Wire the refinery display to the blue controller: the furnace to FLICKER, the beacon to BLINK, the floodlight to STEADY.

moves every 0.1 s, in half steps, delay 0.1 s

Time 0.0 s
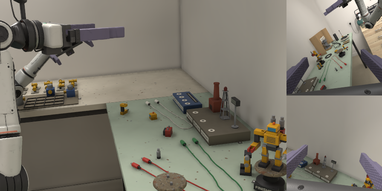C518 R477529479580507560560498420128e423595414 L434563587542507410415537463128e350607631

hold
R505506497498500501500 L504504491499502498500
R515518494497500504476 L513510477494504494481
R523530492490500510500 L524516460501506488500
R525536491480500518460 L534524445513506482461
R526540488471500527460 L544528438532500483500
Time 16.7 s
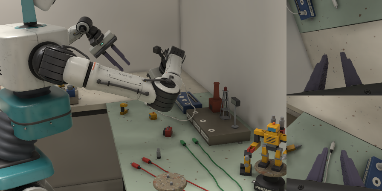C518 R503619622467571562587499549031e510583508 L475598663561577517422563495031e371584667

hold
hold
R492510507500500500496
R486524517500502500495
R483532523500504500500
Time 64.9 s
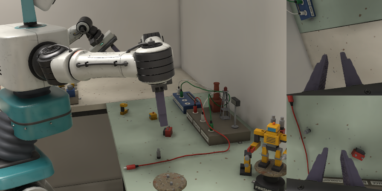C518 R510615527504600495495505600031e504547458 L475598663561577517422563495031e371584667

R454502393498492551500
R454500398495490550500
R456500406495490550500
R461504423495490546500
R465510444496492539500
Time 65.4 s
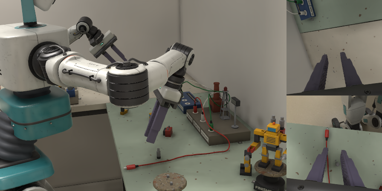C518 R496616498454589493484500599031e489554439 L475598663561577517422563495031e371584667

R473516467495496525500
R482520483496498514500
R490514494
hold
hold
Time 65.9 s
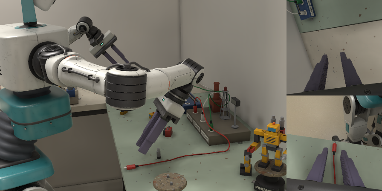C518 R492619493443582490482500598031e488555438 L475598663561577517422563495031e371584667

hold
R493512499500500500495
R486526499
R480536497
R478540496
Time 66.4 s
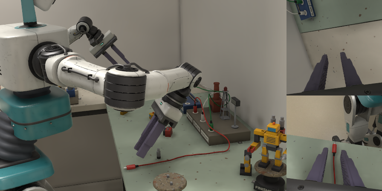C518 R490623493443582490482500598030e488555438 L475598663561577517422563495031e371584667

R478538496
R478534498
R486526499
R490518499
hold
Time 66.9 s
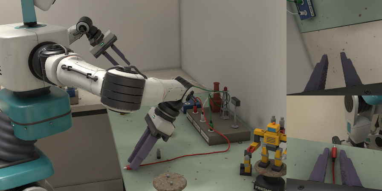C518 R484633492443582490482500598026e486556437 L475598663561577517422563495031e371584667

R500502500
R500500500500500500474
hold
hold
hold
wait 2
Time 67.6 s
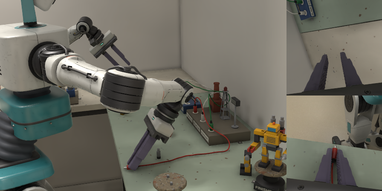C518 R484633492443582490482500598012e486556437 L475598663561577517422563495031e371584667

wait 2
R505484502
R513466502
R518450504503500496500
R524436507506502490500
R527430513511506478500e471508479
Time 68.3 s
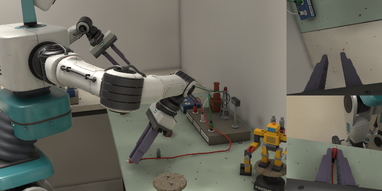C518 R487626493444582491482499598012e486555436 L475598663561577517422563495031e371584667

R527430520516510466500e457516471 Le502504499
R532428526518512458500e455522472
R541428530520514457500e466518480
R560430536518516458500
R576432540517518459500
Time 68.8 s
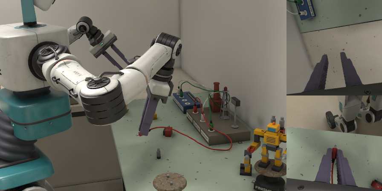C518 R497604499478597510491488599012e476559430 L475598663561577517422563495031e371584667

R579438548517518459500
R573446556514518458500
R559460571513518457500
R547472583510520456500
R547480591508522457500
